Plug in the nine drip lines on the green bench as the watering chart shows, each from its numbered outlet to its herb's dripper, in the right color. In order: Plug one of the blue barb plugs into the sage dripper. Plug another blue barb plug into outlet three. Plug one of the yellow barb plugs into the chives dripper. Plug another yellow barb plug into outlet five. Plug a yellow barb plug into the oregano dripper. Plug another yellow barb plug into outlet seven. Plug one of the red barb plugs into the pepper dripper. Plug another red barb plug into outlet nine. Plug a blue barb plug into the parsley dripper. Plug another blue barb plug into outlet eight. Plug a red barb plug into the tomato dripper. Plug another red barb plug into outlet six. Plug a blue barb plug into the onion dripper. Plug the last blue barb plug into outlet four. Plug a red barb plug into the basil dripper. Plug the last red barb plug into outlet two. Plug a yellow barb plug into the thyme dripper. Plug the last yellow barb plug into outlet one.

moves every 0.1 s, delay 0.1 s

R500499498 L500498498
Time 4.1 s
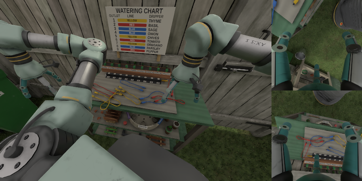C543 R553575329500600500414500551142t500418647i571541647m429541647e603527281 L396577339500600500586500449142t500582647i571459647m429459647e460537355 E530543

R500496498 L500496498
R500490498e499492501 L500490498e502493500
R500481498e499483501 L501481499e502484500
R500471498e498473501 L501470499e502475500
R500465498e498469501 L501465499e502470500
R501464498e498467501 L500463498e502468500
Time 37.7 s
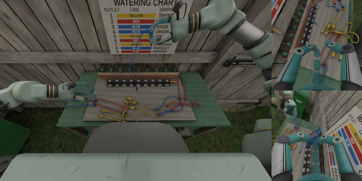C553 R521545362410538521522499598007t500476631i505499632m495499631e623545304 L442605332570558542551500414018t500534646i508496647m493497646e359556252 E500553

hold
hold
hold
hold
hold
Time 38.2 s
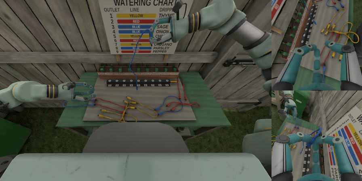C553 R521545362410538521522499598007t500476631i505499632m495499631e623545304 L442605332570558542551500414018t500534646i508496647m493497646e359556252 E500553

hold
hold
L509505502502499494500
L519512506505497488500
L532524512507494482500e508541516
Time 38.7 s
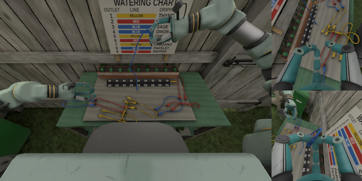C553 R521545362410538521522499598007t500476631i505499632m495499631e623545304 L443605333571556543551499414018t500534646i508496647m493497646e359557252 E500553

L541531516508492479500e512555520
L540530516506492481500
L534524514505492485500
L529518510504494489500e515542514
L527515508503494492500e517548505
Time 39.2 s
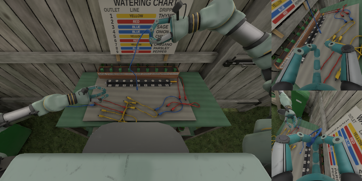C553 R521545362410538521522499598007t500476631i505499632m495499631e623546304 L456615339578534553558493419018t500534646i508496647m493497646e363573258 E500553

L526515508503494494500e522558498
L529518511502493494500e533574492
L536523516503490495500e549591488
L543527521503488496500e567600487
L549530524503486498500e581599490
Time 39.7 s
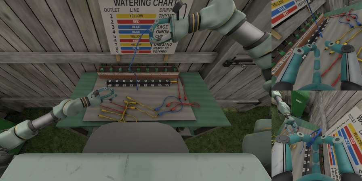C553 R521545362410538521522499598007t500476631i505499632m495499631e623546304 L468622343576525560563491423018t500534646i508496647m493497646e372596258 E500553

L553531527503486501500e591589495
L556530529503487504500e601578498
L555526530503489506500e602564501
L551521529502492506500e594547506
L541517525e572530510
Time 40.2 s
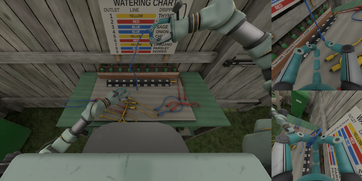C553 R521545362410538521522499598007t500476631i505499632m495499631e622546304 L488634355565524572575495434018t500534646i508496647m493497646e405629256 E500553

L529514521e548516513
L518512517e527507513
L509509512e514502511
L505505507e507500508
L502502503e503500505
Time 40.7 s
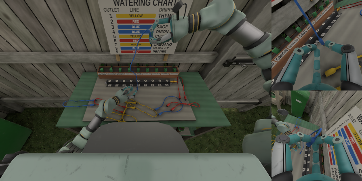C553 R521545362410538521522499598007t500476631i505499632m495499631e622546304 L497639362562525574577498436018t500534646i508496647m493497646e424637259 E500553

Le501500504
hold
hold
hold
hold
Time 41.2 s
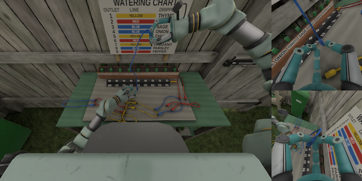C553 R521545362410538521522499598007t500476631i505499632m495499631e622546304 L498640363562525574577498436018t500534646i508496647m493497646e425637260 E500553

hold
L498498499
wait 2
L498499499
hold
L499499499
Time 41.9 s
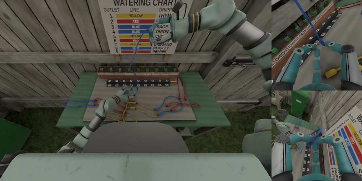C553 R521545362410538521522499598007t500476631i505499632m495499631e622545304 L497640363562525574577498436018t500534646i508496647m493497646e424636260 E500553

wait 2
L506501505499500500500
L512504511498500500500
L516506516
L516506516
L513505514
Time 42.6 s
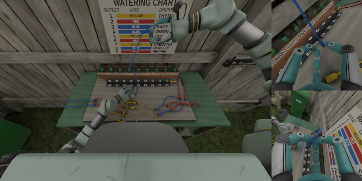C553 R521545362410538521522499598007t500476631i505499632m495499631e622545304 L500641365562526574577497436018t500534646i508496647m493497646e427637263 E500553

L510503510
L506501506
L503500503
hold
L500499500
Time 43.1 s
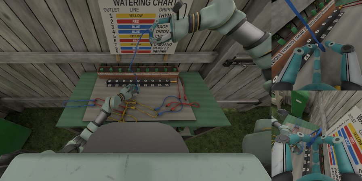C553 R521545362410538521522499598007t500476631i505499632m495499631e622545304 L504643370562527574577497436018t500534646i508496647m493497646e431636266 E500553

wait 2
L500499499t500495500i496502500m503501501
L501499498
Lt500495500
Lt500495500
Lt500495500
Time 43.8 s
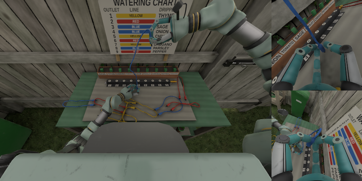C553 R521545362410538521522499598007t500476631i505499632m495499631e622545304 L505643370562527574577497436013t500529646i507497648m494498648e432636266 E500553

Lt500495500
Lt500495500
Lt500494498i488506494m511505494
Lt500480490i472516477m527515478
Lt500469480i461522458m539521459
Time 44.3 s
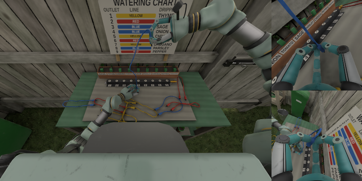C553 R521545362410538521522499598007t500476631i505499632m495499631e622545304 L505643370562527574577497436009t500524647i506497648m494497648e432636266 E500553

Lt500466478i459523452m541522453
Lm541522453
hold
hold
hold
R499503500 L499491499498503495500
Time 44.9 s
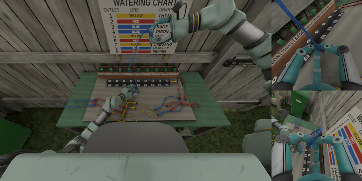C553 R521545362410538521522499598007t500476631i505499632m495499631e622545304 L505643370562527574577497436005t500521645i505498647m495498646e432636266 E500553

R498508501500501500500 L498484499497506490500
R498513503 L497474499496509483500
R498515504 L496469499494511479500
R498517505500501500500 L494466500494511477500
R499518505501502501500 L493466501493511477500
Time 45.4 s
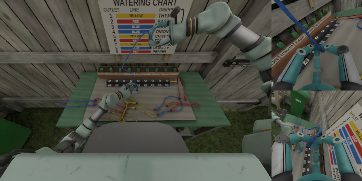C553 R520549364410538521523500597007t500476631i505499632m495499631e622547304 L505636369572519566569481430005t500521645i505498647m495498646e424633271 E500553

R499520507 L492466501492510477500e471477523
R499522508501503501500 L490463502491509476500e485486515
R499524510500504500500 L488453502489509472500
R498525511500504500500 L485442502486508466500
R498524512500505500500 L479435502484502462500
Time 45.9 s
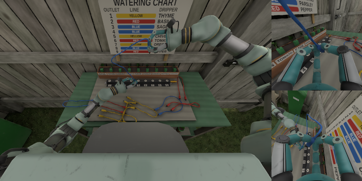C553 R520558367410537525526499596007t500476631i505499632m495499631e622552304 L502622370583502555550453427005t500521645i505498647m495498646e414626278 E500553

R498523512500505501500 L475436503483494462500
R499520512501505501500 L475452504485488470500
R499518511501504501500 L478470506489485479500
R499516510501504500500 L482484507492484486500e471480507
R499517511500505500500 L485494506494485492500e456461523
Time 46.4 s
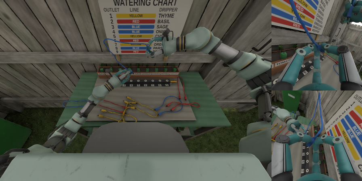C553 R520566372411536530532499595007t500476631i505499632m495499631e621557305 L493603373574481565531424442005t500521645i505498647m495498646e413627276 E500553

R499518513500505500500 L485501507495485498500
R498519516500506501500 L484509508496485506500
R498519518501506501500e492508506 L484516510495484512500
R498519519501507501500 L484522513494481521500
R499518519501507501500 L485528515493479528500
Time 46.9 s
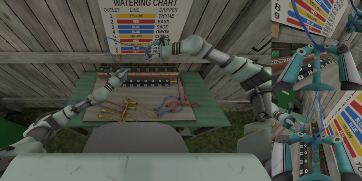C553 R520573378413535535537499593007t500476631i505499632m495499631e620560306 L489604376561484577539421453005t500521645i505498647m495498646e398612285 E500553

R499518520500507501500 L486532516492478535500
R498517520500507501500 L487535516490478540500
R498516522500507500500 L489535515490477543500
R498514522501507500500 L491534514490478544500
R499512523501507501500 L494534513491478544500
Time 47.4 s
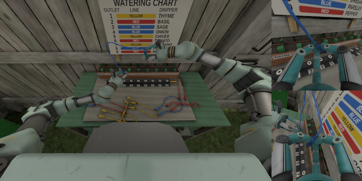C553 R519581387417534544546499589007t500476631i505499632m495499631e616563308 L483618384534516593583448479005t500521645i505498647m495498646e398600298 E500553

R498512523501506501500 L495533513491478544500
R498510521501505501500 L497530511492479541500
R498508519500504500500 L497526510494481536500
R498505516500503500500 L497522510496487526500
R499502514500503500500 L495520509
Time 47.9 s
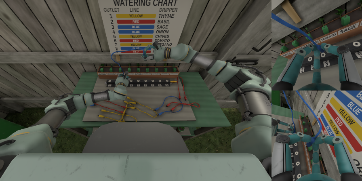C553 R519586396420533550552499585007t500476631i505499632m495499631e611566311 L480631389494533594600498507005t500521645i505498647m495498646e416602307 E500553

R498501512 L494516508
R498501511 L495511505
R498500508 L496506503500499500500
hold
R499499501
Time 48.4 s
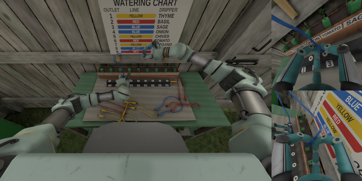C553 R519587401421533551554499584007t500476631i505499632m495499631e608568314 L478636392487533593599507511005t500521645i505498647m495498646e422604309 E500553

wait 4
R498498498
hold
hold
R498498498
hold
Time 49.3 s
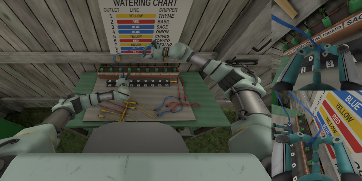C553 R518587401421533551554499584007t500476631i505499632m495499631e607568314 L478637392487533593599507512005t500521645i505498647m495498646e422604309 E500553

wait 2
L499502498501500499500
L498506497
L497509498
L497508500501500499500
L498507500
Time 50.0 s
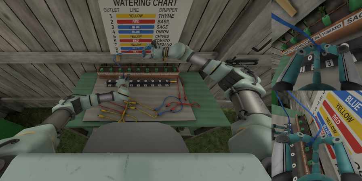C553 R518587401421533551554499584007t500476631i505499632m495499631e607568314 L477638391487533594599506512005t500521645i505498647m495498646e422605308 E500553

L499506499
hold
hold
hold
hold
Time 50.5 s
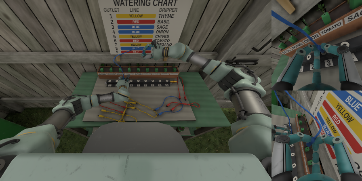C553 R518587401421533551554499584007t500476631i505499632m495499631e607568314 L477640392487532594599505512005t500521645i505498647m496498646e422605308 E500553

hold
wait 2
L500503499
L500505499
hold
L499504499
